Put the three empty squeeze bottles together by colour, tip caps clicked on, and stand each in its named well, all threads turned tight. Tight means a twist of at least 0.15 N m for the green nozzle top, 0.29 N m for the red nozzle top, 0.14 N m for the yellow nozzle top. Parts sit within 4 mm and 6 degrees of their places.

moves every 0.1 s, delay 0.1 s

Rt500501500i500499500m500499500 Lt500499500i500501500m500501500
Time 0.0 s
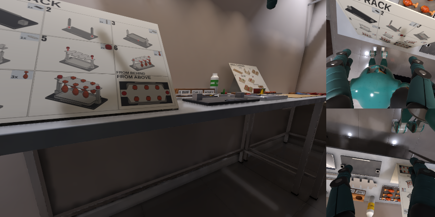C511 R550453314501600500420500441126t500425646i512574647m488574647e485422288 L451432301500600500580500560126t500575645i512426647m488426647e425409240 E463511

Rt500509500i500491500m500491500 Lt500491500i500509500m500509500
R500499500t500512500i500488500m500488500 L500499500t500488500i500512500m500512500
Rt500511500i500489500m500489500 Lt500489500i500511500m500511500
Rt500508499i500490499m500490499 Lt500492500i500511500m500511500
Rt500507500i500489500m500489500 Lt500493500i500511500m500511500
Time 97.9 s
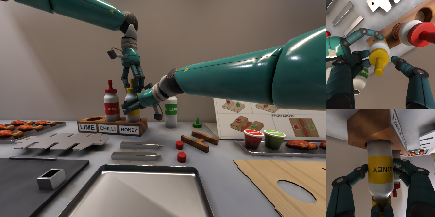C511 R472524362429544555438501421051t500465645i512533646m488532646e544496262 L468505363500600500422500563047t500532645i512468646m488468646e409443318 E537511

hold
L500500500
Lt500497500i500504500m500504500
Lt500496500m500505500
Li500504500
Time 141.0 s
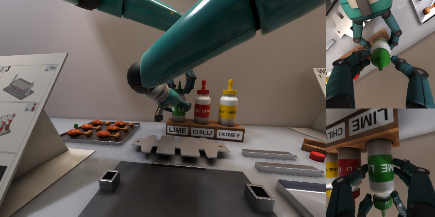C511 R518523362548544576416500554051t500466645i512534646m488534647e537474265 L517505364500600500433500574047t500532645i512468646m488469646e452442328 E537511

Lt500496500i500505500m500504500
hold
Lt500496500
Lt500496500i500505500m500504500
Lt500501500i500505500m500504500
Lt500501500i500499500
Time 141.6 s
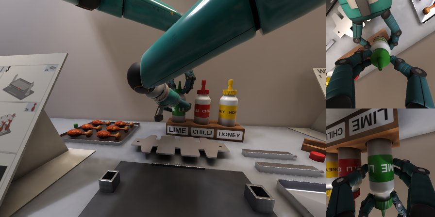C511 R518523362548544576416500554051t500466645i512534646m488534647e537473265 L517505364500600500433500574038t500529645i512473647m488473646e452442328 E537511

Li500499500m500504501
Lm500504501
Li500501500m500499500
Lt500495499i500505499m500503499
Lt500492498i500507498m500504498
hold
L500500500500508500500t500492498i500507498m500506498
L500500500500522500500t500491498i500508498m500507498
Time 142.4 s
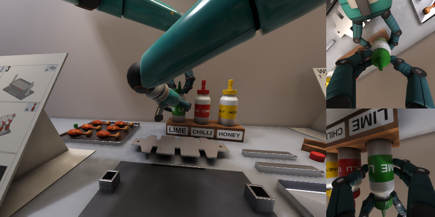C511 R518523362548544576416500554051t500466645i512534646m488534647e537474265 L517506364500600500434500575036t500528645i512474646m488476646e452442328 E537511

L501500500500538500500t500490497m500507498
L501500500500551500500t500489497i500510498m500508498e500503501
L501500500500557500500t500488497
L501500500500560500500m500509498
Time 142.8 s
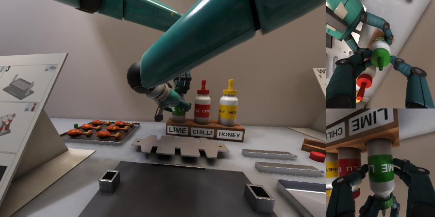C511 R518522362548544576416500554051t500466645i512534647m488534647e537474264 L517506364500600500489500599035t500528645i512474646m488477646e452443328 E537511

L500500499500560500500
L500500499500560500500i500511497
L500500499501560500500e499502501
L500500500501560500500
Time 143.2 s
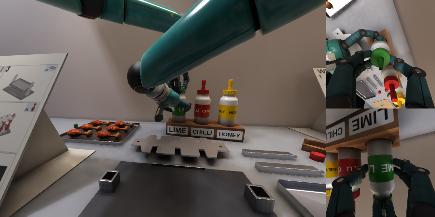C511 R519523362548544576416500554051t500466645i512534647m488534647e537474264 L517506364499600499570501571035t500527645i512474646m488477646e451446330 E537511

L500500499500560499500
L500500500500560499500t500487496i500512497m500510497
L500500500500560500500t500486496i500513497m500511497
L500500499500560500500t500485496e500503501
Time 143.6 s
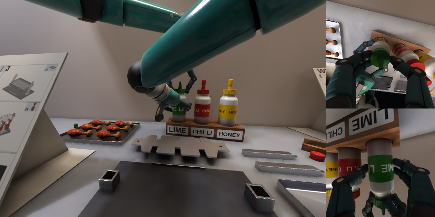C511 R519522362548544576416500554051t500466645i512534647m488534647e537473265 L517506364500600500600500491035t500527645i512474646m488477646e451448330 E537511

L500500499500557499500
L499500500500553499500i500514496
L499501500500543500500t500487496i500513496m500510497
L500500500500530500500t500486495i500514496m500511497
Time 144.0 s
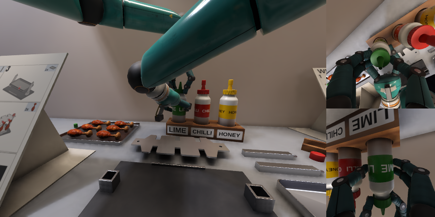C511 R519522362548544576416499554051t500466645i512534647m488534647e537473265 L516506363500600500562500422034t500527645i512474647m488477646e450450331 E537511

L501500500500521500500t500487496i500513496m500510497
L500500500500517500500t500485495i500514496m500511497
L500500500500516500500
L500500500500516500500
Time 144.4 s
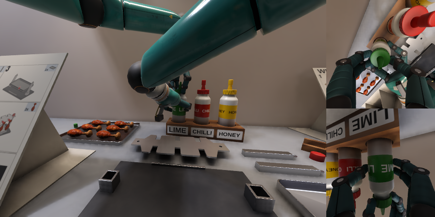C511 R519522362548544576416499554051t500466645i512534647m488533647e537473265 L516506363499600500534500406034t500527645i512474647m488477646e450451331 E537511

L500500500500516499500
L500500500500516499500e499499500
L500500500500514500500
L501500499500510500500
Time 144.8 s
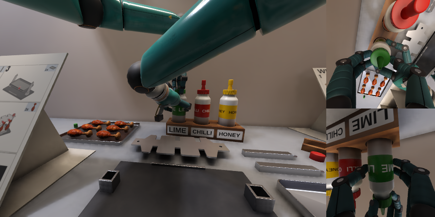C511 R519522362548544575416499554050t500466645i512533647m488533647e537474265 L516506364500600500512500401034t500527645i512474647m488477646e449451331 E537511

L501500499500507500500
L500500500500506500500
L500500500500506500500
R500500500500500500500 L500500500500499500500
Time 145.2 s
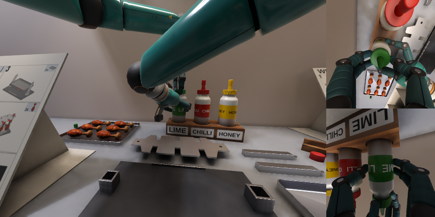C511 R518523362549544575416499554050t500466645i512533647m488533647e537474265 L516506363500600500502500400034t500527645i512474647m488477646e450451331 E537511

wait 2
L500500500500500500500
hold
Rt500511498i500492499m500491498 Lt500491497i500510497m500507498
Rt500503500i500498500m500498500 L500499500t500498500i500502500m500502500
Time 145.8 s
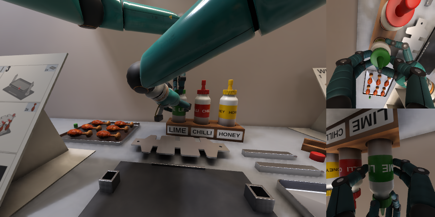C511 R519523362549545575416499555050t500466645i512533647m488533647e537474265 L516506363499600500505500400034t500527645i512474647m488477646e450451331 E537511

R500499499t500499500i500501500m500501500 Lt500501500i500499500m500499500
Rt500498500i500502500m500502500 Lt500502500i500497500m500497500
R499499498t500497500i500503500m500503500 L500497500t500503500i500496500m500496500
R496496494t500495500i500505500m500506500 L500491500t500504500i500496500m500496500
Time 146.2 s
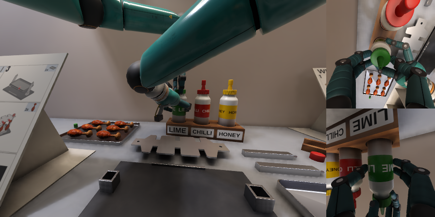C511 R518522361548545575416499555054t500464645i512535647m488535647e537473265 L516506363499600500504500400038t500529645i512472647m488476646e450451331 E537511

R491492487t500486500i500513500m500513500 L500483500t500503500m500497500
R486486477t500488500i500512500 L500474500t500501500m500496500
R487484469500498500500 L496471500m500496500
R500490466501494500500 L484481502500498500500t500501500
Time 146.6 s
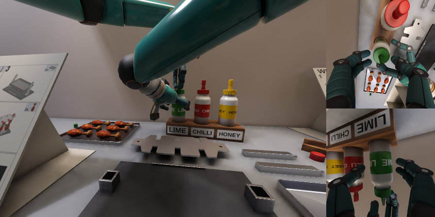C511 R515519356548544575416499554075t500453646i512545647m488546647e539470265 L516499364500600500504500400045t500532645i512469647m488471646e451449330 E537511

R516496465502490499500e545477495 L471495505500497500500
R531496465503487499500i500501500e559475488 L459508507500497500500
R540493465503485499500e566475481 L451513507500497500500
R546489465503485499500e570476472 L445515507500496500500
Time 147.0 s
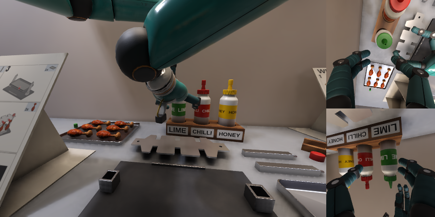C511 R519516341537542583409498542081t500450645i512548647m488549647e557460262 L505496365500600500508500400047t500533645i512469647m488469646e441447330 E537511

R550487465503485499500e569478464 L442519506500496500500
R551483467504486499500e566478455 L441517505500497500500
R551484468504487499500e563482447 L441519504500497500500
R552482468503488499500e557484439 L441518504500497500500
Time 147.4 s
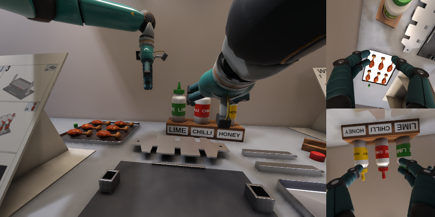C511 R539510326518537591402498521082t500450645i512549647m488549647e586450247 L481503368500600500513500401047t500533645i512469647m488468646e419450326 E537511

R552483468503490499500e551488433 L442520504499497500500
R550482470503492499500 L441520505500497500500
R545483473502493499500 L441519505500497500500
R536487479502495499500 L441521504
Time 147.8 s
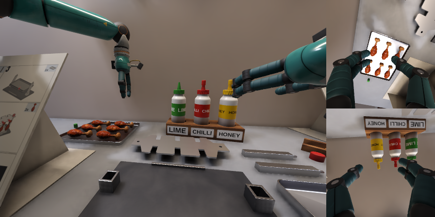C511 R560502312504532594400499505082t500450645i512549647m488549647e609445220 L455511369501600500517500402047t500533645i512469647m488468646e402452317 E537511

R527490484 L441521505500498500500
R518494490500499500500e506498474 L442520505500498500500
R512496494500499500500e503495483 L441520505500498501500
R507498497 L442520505500498501500
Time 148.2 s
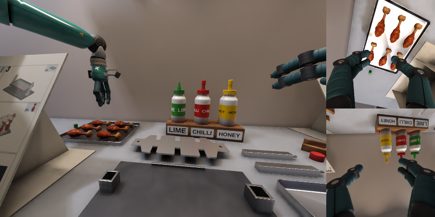C511 R572498305500531595400500500082t500450645i512549647m488549647e615444200 L429519371501600500520500402047t500533645i512469647m488468646e391452308 E537511

R504497498 L443519505501498500500
L446519505
L453516504500499500500
L462513503
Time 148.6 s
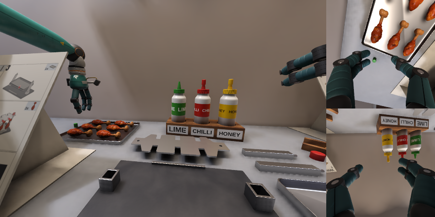C511 R574496304499531595400499500082t500450645i512549647m488549647e616443198 L405527372500600500523500403047t500533645i512469647m488468646e387451302 E537511

L472510502
L482507502
L488504501
L494502501
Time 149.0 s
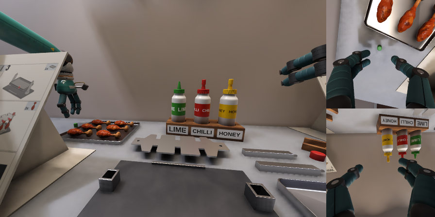C511 R574496304499531595400499500082t500450645i512549647m488549647e616443198 L392532373500600500523500403047t500533645i512469647m488468646e386452302 E537511

L497501500
hold
hold
hold
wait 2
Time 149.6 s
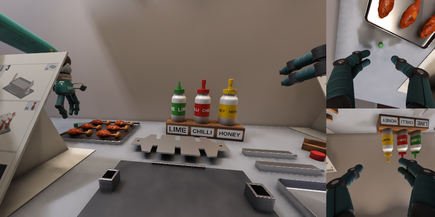C511 R574496304499531595400499500082t500450645i512549647m488549647e616443198 L390532373500600500523500403047t500533645i512469647m488468646e386452302 E537511

L505505501t500492500i500509499m500508500
L509510501t500489500i500512499m500512500
L510519501t500489500i500512500m500512500
L508525501t500489500i500511500m500512500
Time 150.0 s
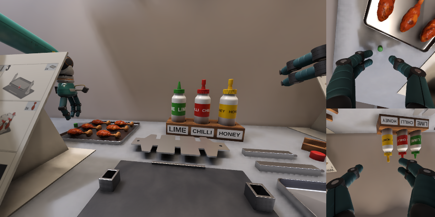C511 R574497304499531595400499500082t500450645i512549647m488549647e616443198 L392535374500600500523500403032t500525645i512477646m488476646e387452303 E537511

L505524501t500489500i500511500m500511500
L501517500t500498500i500501500m500501500
L500510500t500497499i500503499m500502499
R500500500 L500505500t500498500i500501500m500501500
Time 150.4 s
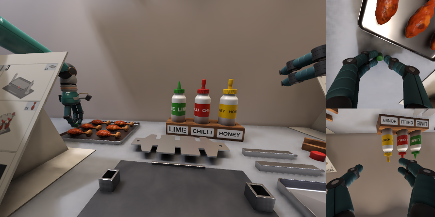C511 R574497304499531595400499500082t500450645i512549647m488549647e616443198 L394544374500600500523500403014t500516645i512485646m488485646e389454306 E537511

L500502500t500496499i500503499m500504499
hold
Lt500498501i500502501m500502501
Lt500499500i500501500m500500501
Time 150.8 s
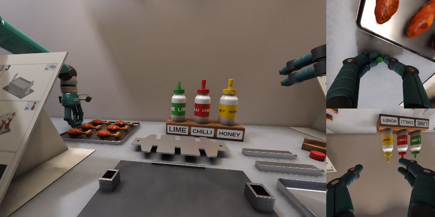C511 R574497304499531595400499500082t500450645i512549647m488549647e616443198 L394545374500600500523500403009t500513644i512487646m488488646e389455307 E537511

Lt500499500m500501500
Lt500497499i500503499m500502499
hold
hold
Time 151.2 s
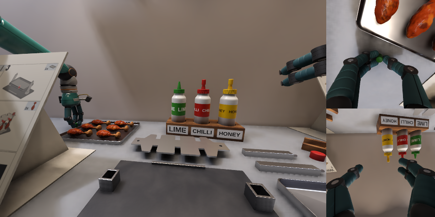C511 R574497304499531595400499500082t500450645i512549647m488549647e616443198 L394545374500600500523500403007t500512645i512488646m488488646e389455307 E537511

hold
hold
hold
L500492500
L502482500500499500500
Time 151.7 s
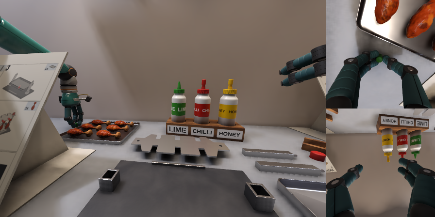C511 R574497304499531595400499500082t500450645i512549647m488549647e616443198 L394545374500600500523500403007t500512645i512488646m488488646e389455307 E537511

L513470499500498500500
L527462497500497500500
L541461495500496500500
L552466494500495500500
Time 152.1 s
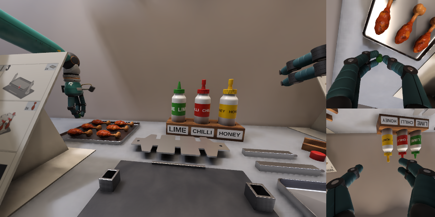C511 R574496304499531595400499500082t500450645i512549647m488549647e616443198 L402531373500600500527500404007t500512645i512488646m488488646e387452304 E537511

L557472494500495500500
L559475494500496500500
L559477493499496500500
L560477492499496500500
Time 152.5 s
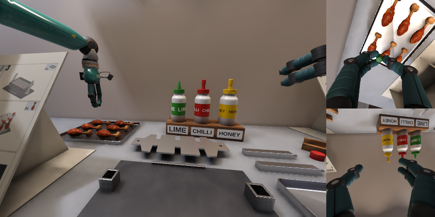C511 R574497304500531595400499500082t500450645i512549647m488549647e616443198 L427519371500600501533501406007t500512645i512488646m488488646e389451305 E537511

L561477493500496500500
L560478493500497500500
L561478493500497499500e530499523
L560477493500497499500
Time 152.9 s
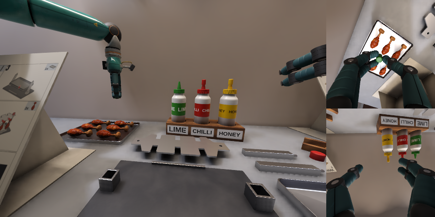C511 R574497304500531595400499500082t500450645i512549647m488549647e616443198 L453510368500600501538501407007t500512645i512488646m488488646e398453314 E537511

L560476493500497500500
L561478493499498500500
L561478493499498500500
L559478493500498500500
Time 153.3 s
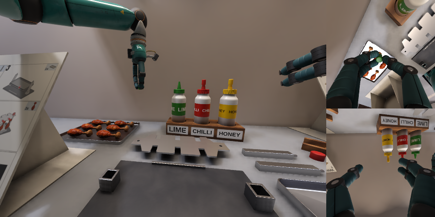C511 R574497304500531595400499500082t500450645i512549647m488549647e616443198 L479500365500600500541500409007t500512645i512488646m488488646e415452325 E537511

L556479493500498500500
L552481493e545490506
L542485495500499499500e538491503
L532488497
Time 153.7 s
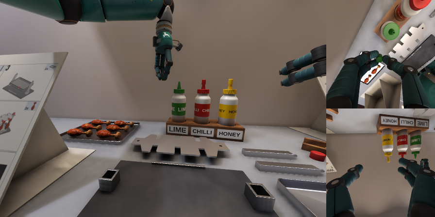C511 R574497304500531595400499500082t500450645i512549647m488549647e616443198 L503491362500600500544500410007t500512645i512488646m488488646e436449330 E537511

L521492498
L513495498
L507497499
hold
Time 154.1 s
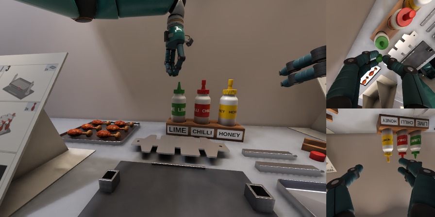C511 R574497304500531595400499500082t500450645i512549647m488549647e616443198 L511488362500600500544500410007t500512645i512488646m488488646e446448330 E537511

L501500500
hold
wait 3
L506503501
L512506503500500501500
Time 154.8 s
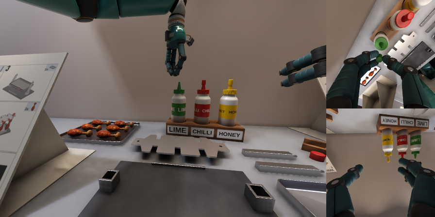C511 R574497304499531595400499500082t500450645i512549647m488549647e616443198 L512488362501600500544500410007t500512645i512488646m488488646e447448330 E537511

L512511503
L507514502m500503499
L503514501
L501512500
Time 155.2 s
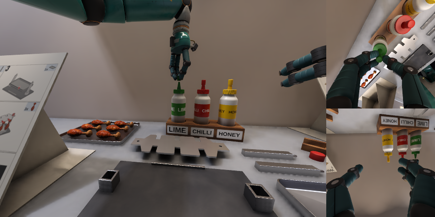C511 R574497304499531595400499500082t500450645i512549647m488549647e616443198 L516493363499600500544500410006t500512645i512488646m488489646e451449331 E537511

L500508499
L500505500
hold
hold
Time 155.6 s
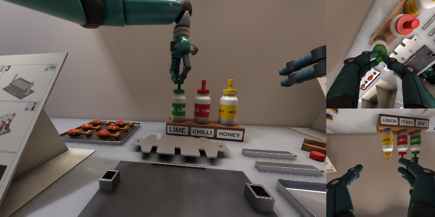C511 R574497304499531595400499500082t500450645i512549647m488549647e616443198 L516496363500600500544500410006t500512645i512488646m488489646e450451331 E537511

hold
L500500500t500499500i500501500m500501500
L500501500t500499500i500501500m500501500
Lt500502500i500498500m500498500
L500502500t500503500i500497500m500497500
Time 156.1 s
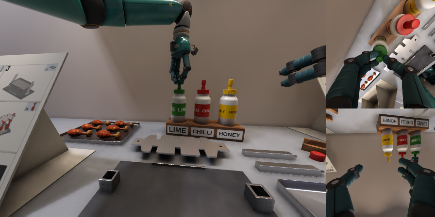C511 R574497304499531595400499500082t500450645i512549647m488549647e616443198 L516496363500600500544500410007t500512645i512488646m488489646e450451331 E537511

Lt500504500i500495500m500495500
L500502500t500508500i500492500m500491500
Lt500511500i500490500m500489500
L500501500
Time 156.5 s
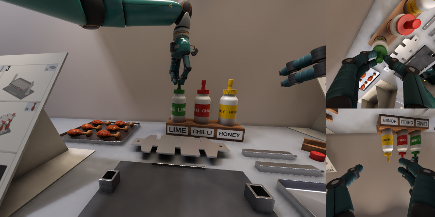C511 R574497304499531595400499500082t500450645i512549647m488549647e616443198 L516497363500600500544500410016t500517645i512483646m488484646e450451331 E537511

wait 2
Li500499500
Lm500499500
Lt500505500i500495500m500495500
Lt500513500i500487500m500487500
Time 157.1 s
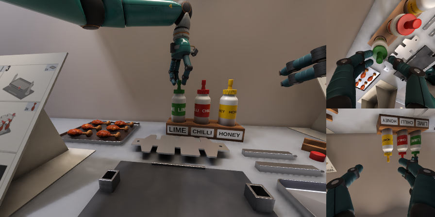C511 R574497304499531595400499500082t500450645i512549647m488549647e616443198 L516497363500600500544500410033t500526645i512475647m488476646e450452331 E537511

L500499500t500520500i500479500m500479500
Lt500517500
L500501500m500489500
L500509500
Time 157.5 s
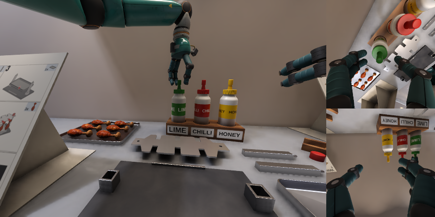C511 R574497304499531595400499500082t500450645i512549647m488549647e616443198 L516497363500600500544500410068t500543646i512458647m488458647e450452331 E537511

L499519500
L499523501
L500522501
L500522501
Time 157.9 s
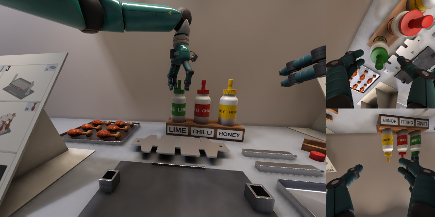C511 R574497304499531595400499500082t500450645i512549647m488549647e616443198 L516503363500600500544500410076t500547645i512454647m488454646e449454332 E537511

L500522500
L500520500
L500517500
L500513500
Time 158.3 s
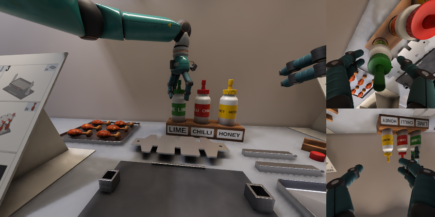C511 R574497304499531595400499500082t500450645i512549647m488549647e616443198 L516512363500600500544500410076t500547645i512454647m488454646e448458333 E537511

L500509500
hold
L500502500
hold
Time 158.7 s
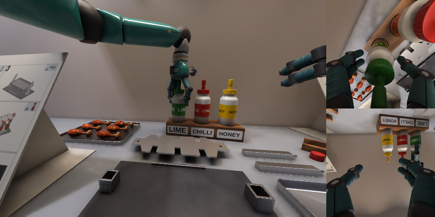C511 R574497304499531595400499500082t500450645i512549647m488549647e616443198 L516517363500600500544500410076t500547645i512454647m488454646e448460333 E537511

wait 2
L500502500
L500504501499500499500
L500506501
L500506500
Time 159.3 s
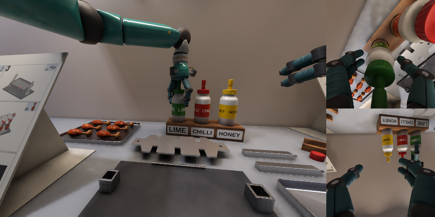C511 R574497304499531595400499500082t500450645i512549647m488549647e616443198 L516518363500600500544500410076t500547645i512454647m488454646e448461334 E537511

L500508500
L500510500
L500513500
L499514501
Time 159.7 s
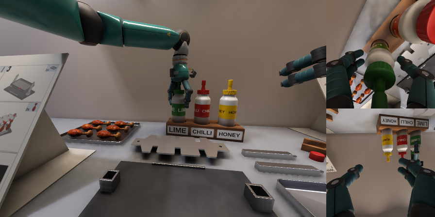C511 R574497304499531595400499500082t500450645i512549647m488549647e616443198 L517519363501600500544499410076t500547645i512454647m488454646e448461334 E537511

L499514501
hold
hold
L499505500t500508500i500492500m500492500e501497500
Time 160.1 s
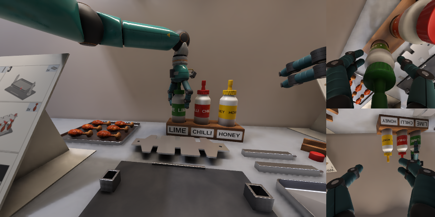C511 R574497304499531595400499500082t500450645i512549647m488549647e616443198 L517519363502600500544499410076t500547645i512454647m488454646e448462334 E537511

L499494500t500512500i500488500m500488500
L500473501m500489500
L500451500
L499444496
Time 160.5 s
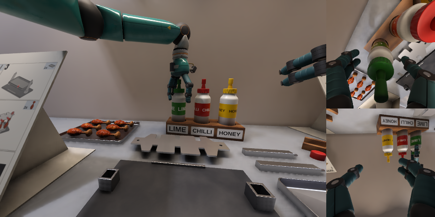C512 R574496304499531595400499500082t500450645i512549647m488549647e616443198 L516511363501600499544499410097t500558645i512443647m488444647e448458333 E537511

L495450491
L487459480
L480465470
L480473470
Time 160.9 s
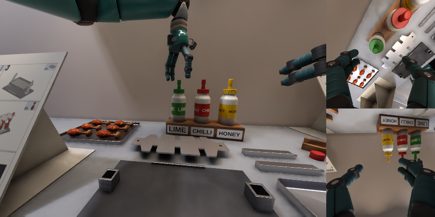C511 R574496304499531595400499500082t500450645i512549647m488549647e616443198 L513490357501600500544499410099t500559645i512442647m488442647e446449331 E537511

L485480475
L490489483
L494493489
L496496494
